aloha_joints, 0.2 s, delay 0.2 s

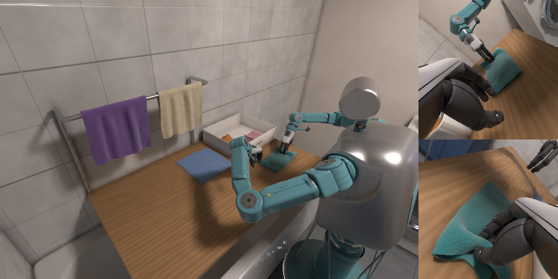R joints 79 52 -71 108 102 -65 -45, 467 -146 21, 0 3 -100, -6 100 3, 14, tips 15 30 125, 21 58 126, 4 60 125. L joints 67 58 -45 114 108 -70 -40, 462 171 102, 2 -20 -98, -8 98 -20, 28, tips 15 -25 124, 21 -68 125, 4 -69 125. Torso joints 185. Base. Camera -18 922 762, 64 -57 -51, -67 -74 -1
[1.173, 1.013, -0.794, 1.981, 1.881, -1.215, -0.702, 0.30, 0.015, -0.025, 0.124, 0.021, -0.068, 0.125, 0.004, -0.069, 0.125, 1.384, 0.903, -1.243, 1.883, 1.773, -1.129, -0.794, 0.14, 0.015, 0.030, 0.125, 0.021, 0.058, 0.126, 0.004, 0.060, 0.125, 0.185, 0.000, 0.000, 0.000]

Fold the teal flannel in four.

[1.174, 1.013, -0.794, 1.981, 1.881, -1.215, -0.702, 0.30, 0.015, -0.025, 0.124, 0.021, -0.069, 0.125, 0.004, -0.068, 0.125, 1.386, 0.891, -1.247, 1.884, 1.762, -1.128, -0.780, 0.00, 0.015, 0.033, 0.125, 0.021, 0.049, 0.126, 0.004, 0.052, 0.126, 0.185, 0.000, 0.000, 0.000]
